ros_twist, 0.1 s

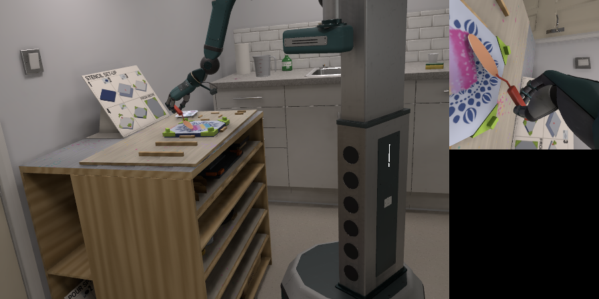R 550 401 947, 63 -10 -77, 15 99 -1, 13, tips 16 32 124, 24 60 125, 7 60 125. Base. Camera -869 1216 1227, 77 -57 -28, -61 -79 -9

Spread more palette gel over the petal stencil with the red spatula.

twist: {linear: {x: 0.027, y: -0.039, z: -0.057}, angular: {x: -0.01, y: 0.18, z: -0.13}}
gripper: {position: 0.000}
thumb: {thumb_x: 0.000, thumb_y: 0.000, thumb_z: 0.000}
index: {index_x: 0.000, index_y: 0.000, index_z: 0.000}
middle: {middle_x: 0.000, middle_y: 0.000, middle_z: 0.000}
cmd_vel: {linear: {x: 0.000, y: 0.000}, angular: {z: 0.00}}
